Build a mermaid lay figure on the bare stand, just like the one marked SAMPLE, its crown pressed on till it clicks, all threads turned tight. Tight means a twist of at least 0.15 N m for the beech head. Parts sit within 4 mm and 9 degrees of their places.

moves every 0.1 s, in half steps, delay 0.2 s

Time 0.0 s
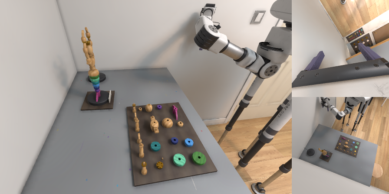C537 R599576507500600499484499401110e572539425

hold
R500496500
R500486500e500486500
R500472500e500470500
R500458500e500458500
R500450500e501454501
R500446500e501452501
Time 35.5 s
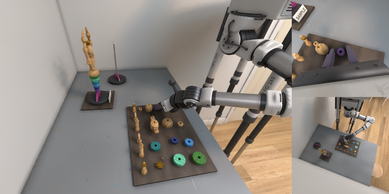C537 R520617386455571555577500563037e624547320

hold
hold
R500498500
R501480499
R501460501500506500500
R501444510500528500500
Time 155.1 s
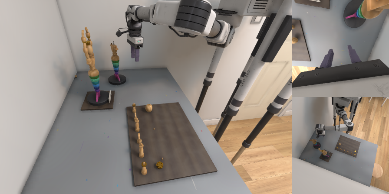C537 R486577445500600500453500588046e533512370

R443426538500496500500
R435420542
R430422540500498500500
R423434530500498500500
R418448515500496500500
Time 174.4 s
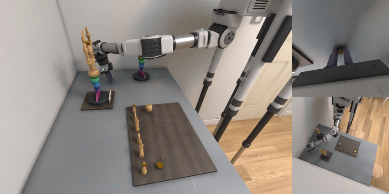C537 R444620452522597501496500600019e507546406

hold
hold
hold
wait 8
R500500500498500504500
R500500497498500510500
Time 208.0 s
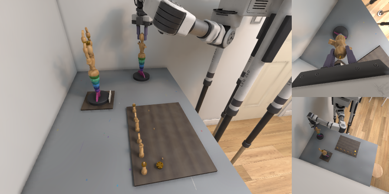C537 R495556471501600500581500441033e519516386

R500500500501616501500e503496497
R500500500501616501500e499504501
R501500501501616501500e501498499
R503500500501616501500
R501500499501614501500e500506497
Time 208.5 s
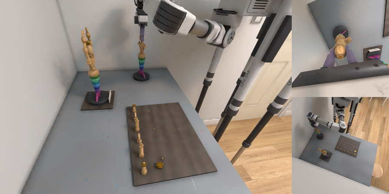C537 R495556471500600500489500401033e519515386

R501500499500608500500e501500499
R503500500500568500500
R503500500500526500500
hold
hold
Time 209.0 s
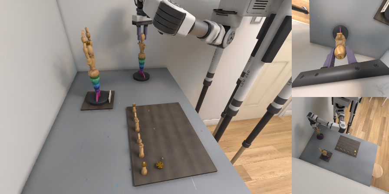C537 R495556471500600500420500440033e519516386

R501500499500500500510
hold
hold
hold
R501500501500492500500
R500500500500454500500
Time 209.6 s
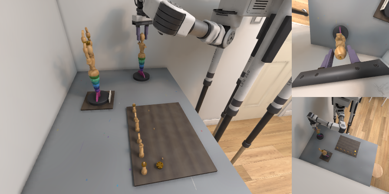C537 R495556471500600500419500441043e519516386

R500500500500412500500
R500500500500390500500e517454498
R500500500501386499500
R500500500501384499500
R500500500500384497500e506488500
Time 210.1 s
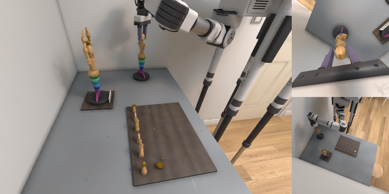C537 R495557471500600500470500405043e522508385

R500498500500386497500e501498501
R500500500500386500500e497506500
R500500500500384500500e501498499
R500500500500384500500e500500500
R500500500501386499500e501498501
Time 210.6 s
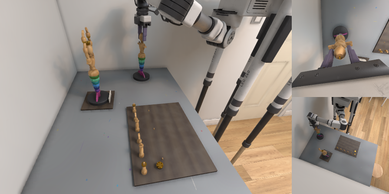C537 R496556471500600500568500427043e523505386

R499500501501386499500e497504503
R500500500500386500500e500498500
R500500500500386500500e499502501
R500500500500384500500e503496500
R500500500501384499500e500502500
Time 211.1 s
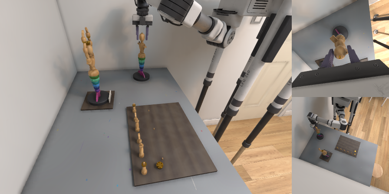C537 R495556471500600500598500522043e523505386

R500500500500386497500e496508498
R500500500500386497500e497506500
R500500500500386500500e499504501
R500500500500384500500e501500499
R500500500500384500500e500500500
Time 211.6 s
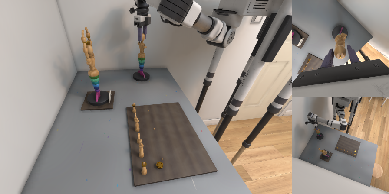C537 R495557471501600500530500595043e523506386

R500500500499386499500e501496499
R500500500500386497500e499502501
R500500500501386499500e500498503
R500500500500384500500
R500500500499392499500e514464503
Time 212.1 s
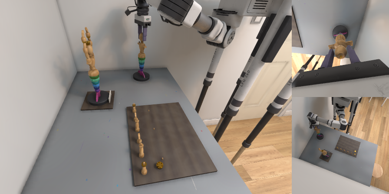C537 R495557471501600500432500573043e523506385

R500500500499432499500
R500500500500474500500
hold
hold
R500500500500502500483
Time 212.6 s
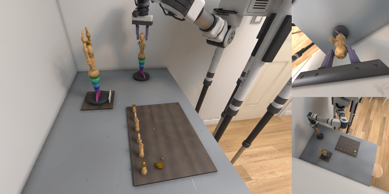C537 R495557471500600500402500520043e525501386

hold
R500500500500500500500
hold
hold
hold
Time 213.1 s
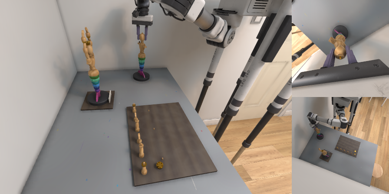C537 R495557471500600500402500520033e525501386

R501500499500508500500
R501500499500544500504
R503500500500582500500
R503500500500602500500e482544498
R503500500500608500500
R501500499501608501500
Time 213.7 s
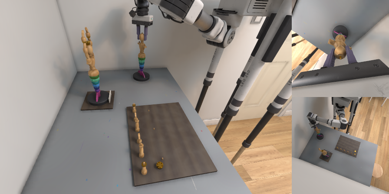C537 R495557471500600500417500556033e522506386

R501500499501608501500
R503500500501608501500
R501500501500608500500e493516501
R500500500500608500500
R501500499501608501500e501500499
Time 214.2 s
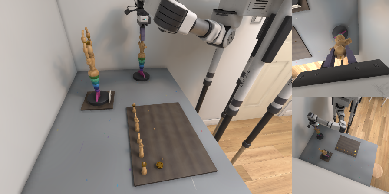C537 R495557471500600500500500600033e519515386

R501500499501608501500e504494496
R503500497500608500500
R501500499499608501500e500500500
R501500499499608501500e500500500
R501500499500608500500e503492500
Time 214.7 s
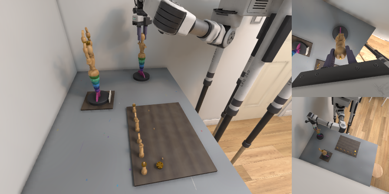C537 R495557471500600500583500556033e519515386

R501500499500608500500e501496499
R501500499501608501500e500502500
R501500499500608503500e501496501
R501500499500608503500
R501500499499608501500e500500500
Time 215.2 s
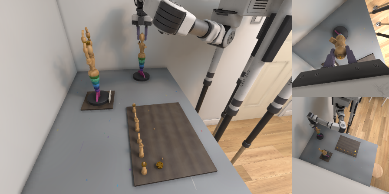C537 R495557471500600500593500464033e519515386

R501500499500608500500e501496499
R501500499500606500500e500500500
R501500499501606501500e503496497
R501500499501608501500
R501500499501608501500e504492499
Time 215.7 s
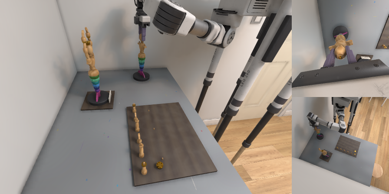C537 R495557471500600500522500403033e519515386

R501500499500608500500
R501500499499606501500
R501500499499600501500
R501500499500564500500
R501500499500524500500
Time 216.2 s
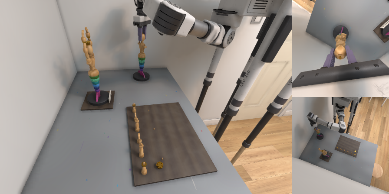C537 R495557471500600500439500421033e518517386

hold
hold
R501500499500500500510
hold
hold
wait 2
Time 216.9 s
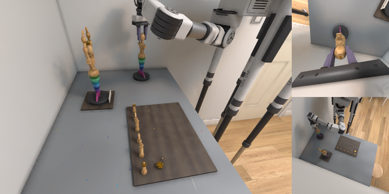C537 R495557471500600500419500442033e517520386

hold
R500500500500474500500e506484497
R500500500500430500500
R500498500500398500500
R500500500500386500500
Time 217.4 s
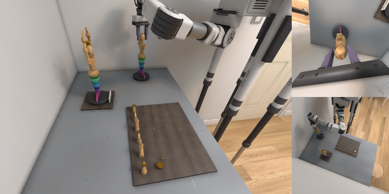C537 R495557471500600500428500431043e518517386

R500500500500386497500
R500500500500386497500
R500498500501386499500
R500498500500384500500e510480499
R500500500500384500500e506488500
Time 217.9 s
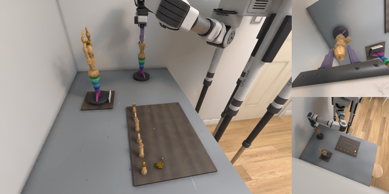C537 R495557471500600500522500402043e522507385

R499500501500386500500e499502501
R500500500501386499500e501496501
R501500501501386499500e497506500
R500500500500386500500e500496503
R500500500500386500500e497506500
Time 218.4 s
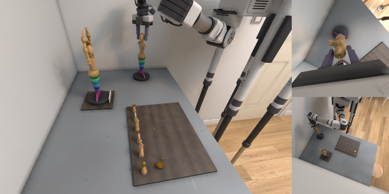C537 R495557471500600500595500470043e523506385

R500500500501386499500
R500500500501386499500e499504499
R500500500499384499500e500498500
R500502500500384497500e497506500
R500500500500386500500e503496500
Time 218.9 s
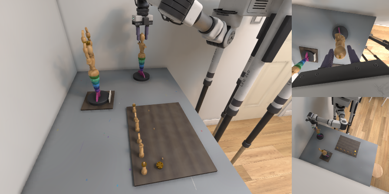C537 R495557471500600500574500567043e523506386

R500500500500386500500e499504499
R500500500500386500500e501496501
R500500500501386499500e499506499
R500500500500386497500e503496500
R500500500500384497500e499502501
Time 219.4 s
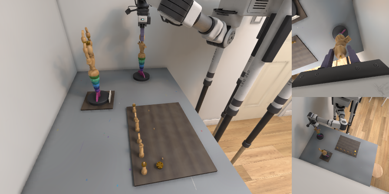C537 R495557471500600500479500598043e523506385

R500500500499384499500e504490499
R500500500500386500500e504488502
R500500500500412500500e500500500
R500500500500454500500
hold
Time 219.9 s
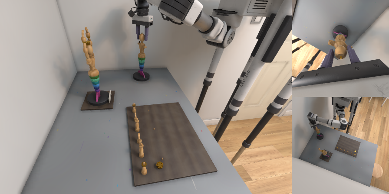C537 R495557471500600500405500532043e523504385

hold
hold
R500500500500502500483
hold
hold
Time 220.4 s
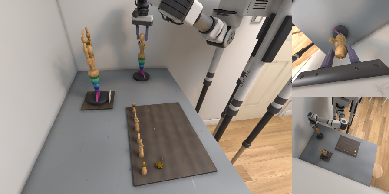C537 R495557471500600500402500522043e523505386

hold
hold
hold
R501500499500524500500
R501500499500566500500e487532498
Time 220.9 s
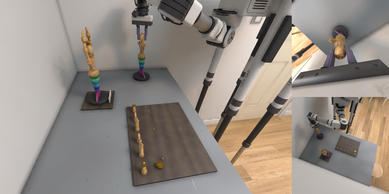C537 R495557471500600500402500522033e523505386

R501500499500598500500
R503500500499610501500
R503500500499612501500e483542502
R501500499500612500500e489530500
R501500499500612500500e497508500
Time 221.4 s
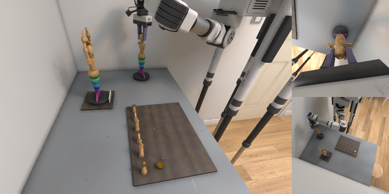C537 R495557471500600500440500580033e520511386

R503500500501612501500
R503500500501612501500e503498497
R501500499500614500500
R501500499500614500500e503492500
R501500499500612500500e501498499
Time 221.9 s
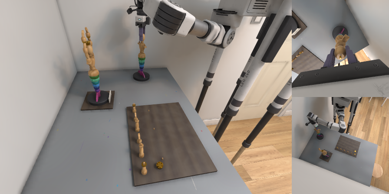C537 R495557471500600500545500589033e519516386

R501500499500612500500e501498499
R501500499500612500500e501498499
R501500499500612500500
R501500499501612501500e503496497
R501500499501612501500
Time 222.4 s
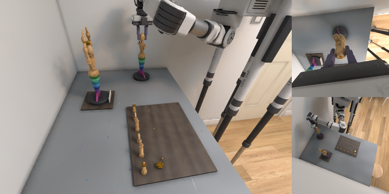C537 R495557471500600500600500510033e519516386

R501500499499612501500e503490500
R501500499499612501500e501494501
R501500499500612503500e501498499
R501500499501612501500e501500499
R501502499500612500500
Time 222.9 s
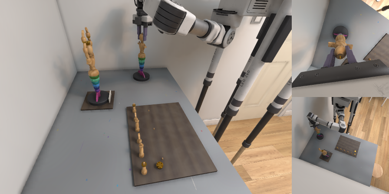C537 R495557471500600500561500421033e519515386

R501504499500598500500e499508499
R501504499500576500500e504490499
R501504499500560500500
R501506499500554500500
R501506499500554500500
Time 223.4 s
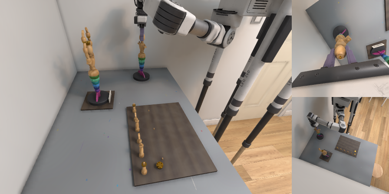C537 R495557471500600500487500401032e519515386

R501506499500554500500e504494496
R501506499500554500500e509482495
R501506499500554500500
R501506499500554500500
R501506499500554500500
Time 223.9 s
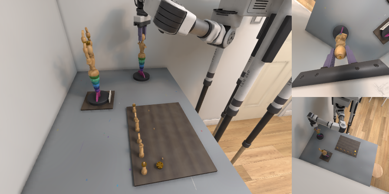C537 R495557471500600500442500418032e519515386

R501506499500542500500
R501506499500522500500
hold
hold
R500500500500500500500
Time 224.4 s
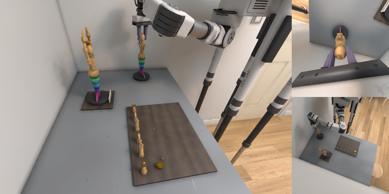C537 R495557471499600500422500437032e518518386

hold
hold
hold
R500500500500500500511
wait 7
R500480500499502499500
R501460499
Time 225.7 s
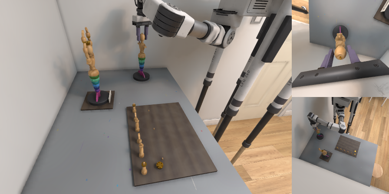C537 R495557471499600500422500437043e518517386

R504452496500498500500
R507458487500490500500
R519468462500472500500
R530478436500456500500
R536490410501444499500
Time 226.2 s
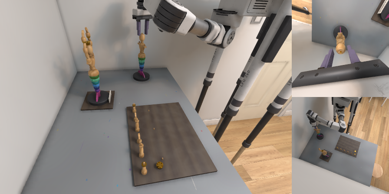C537 R497547469500600500425500434043e521512384

R536502399501440499500
R533514393499440499500e591504413
R529522392499444499500e601502420
R523526392500448500500e616488427
R519530393500450500500e617490437
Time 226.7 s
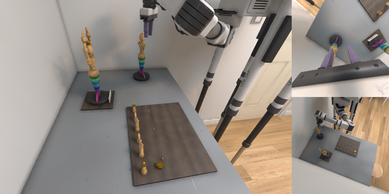C537 R505547447500600500462500408043e537512366

R516534393499454499500e607506447
R514538393499458499500e597528454
R512540394500460500500e594532462
R511542396500460500500e591530471
R509544397499464499500
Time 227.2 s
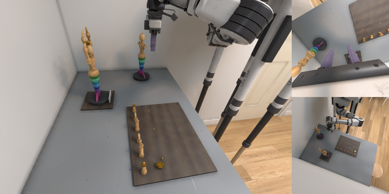C537 R510555419500600500505500400043e566513350

R508546395499466499500
R505546395500466500500
R506546397500466500500
R505548398499468499500
R505550398497470500500
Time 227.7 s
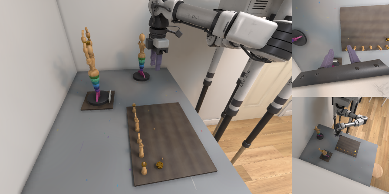C537 R513568389500600501541501409043e591524344

R504550397499470501500
R504550397500470500500
R504550400500470500500
R504550400499472499500
R504550400497472500500
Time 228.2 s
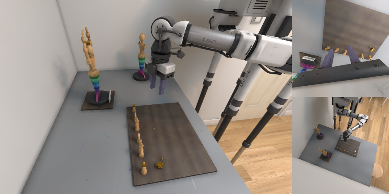C537 R514581361500600501565500424043e602532344

R502550398499472501500
R502550398499472501500
R504550400500472500500
R504550400499472499500
R505550401499472499500
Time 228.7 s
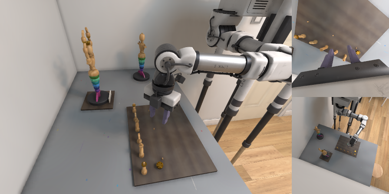C537 R515595334500600501582500443043e604538344

R505544410499474501500
R503536422499478501500
R500524448499486501500
R498514472499492501500
R500504489
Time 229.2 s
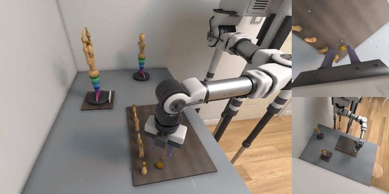C537 R517605313500600501593500462043e601542343

R500500497
hold
hold
hold
hold
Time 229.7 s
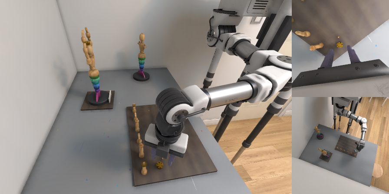C537 R517607309500600500594500465043e599543343

hold
R497516500499500499493
R494534500
R494546500
R497546500
R500538500500502500500
R500528500
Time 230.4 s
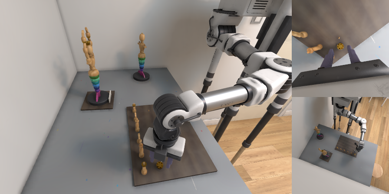C537 R516614309500600500594500465040e598547343

R500516500
R500506500
hold
hold
R500500500500500500479
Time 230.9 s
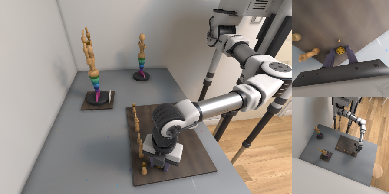C537 R516619309500600500594500465036e597549344

hold
hold
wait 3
R500490500
R500468500
R500452506500504500500
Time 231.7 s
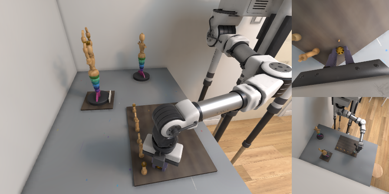C537 R516619309500600500594500465023e597549344

R497452520500512500500
R493454542500518500500e507484499
R489452569500520500500
R485452589501520499500
R485452597501518499500
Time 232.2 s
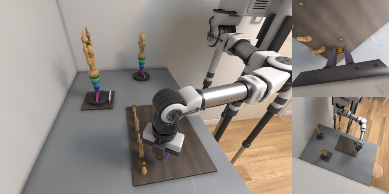C537 R515607315500600499590499456023e600543343

R484452602503516500500
R484454602501516501500
R484454602501516501500
R485456603501514499500
R485456603501514499500
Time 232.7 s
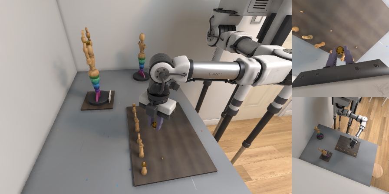C537 R511596338500600499583500443023e601538343

R484456602501516499500e470486498
R485456603501518501500e462486501
R485458603501518501500
R485458603501520499500
R485456603501524499500
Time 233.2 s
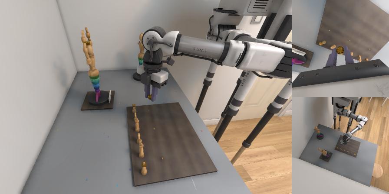C537 R507584368500600500572500431023e591531343

R487458602500526500500
R488458603501528501500
R488456603503530500500
R488456603501530499500
R488458600500528500500
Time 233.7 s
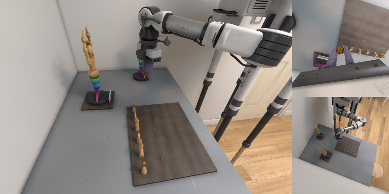C537 R503572395500600500555500416023e575524346

R489456602500526500500
R488456603501522499500
R487456602501520499500
R487456602501516501500
R487456602501514501500
